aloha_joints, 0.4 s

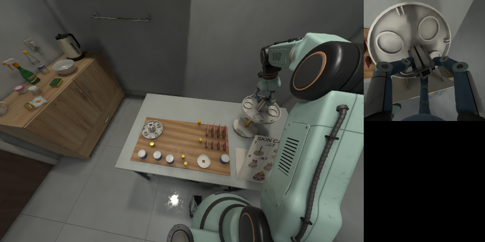R joints 8 38 75 -24 70 111, 561 -173 1070, -12 -38 -92, -29 -87 40, 41, tips 0 -31 146, 25 13 146, -24 14 146. Torso joints 319. Base. Camera 39 220 1559, 55 8 -83, 14 -99 0
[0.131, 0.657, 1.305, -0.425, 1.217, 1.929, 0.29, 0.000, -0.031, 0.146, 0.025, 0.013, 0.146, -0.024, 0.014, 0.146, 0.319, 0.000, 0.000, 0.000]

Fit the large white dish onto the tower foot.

[0.143, 0.660, 1.334, -0.408, 1.176, 1.924, 0.19, 0.000, -0.019, 0.142, 0.009, 0.005, 0.139, -0.007, 0.006, 0.139, 0.319, 0.000, 0.000, 0.000]
